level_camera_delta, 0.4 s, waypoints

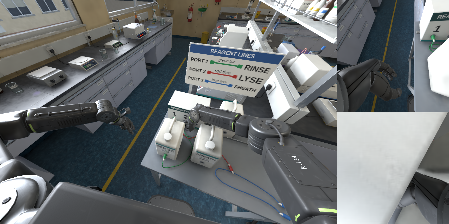R 110 634 440, -63 66 42, 56 75 -34, 9, tips 13 28 104, 20 50 106, 6 49 105, -9 36 47, -18 35 43. L -195 525 323, 40 84 -36, 23 -48 -85, 28, tips 13 -19 104, 20 -60 105, 5 -60 105, -9 -34 55, -18 -34 49. Base. Camera 687, 0 75 66, 100 0 0

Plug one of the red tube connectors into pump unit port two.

R501500504502499499491t504521492i497486494m499493497r500500500l500500500 L500500500500500500501t500501500i500500500m500499500r500500499l500500499 B500500500
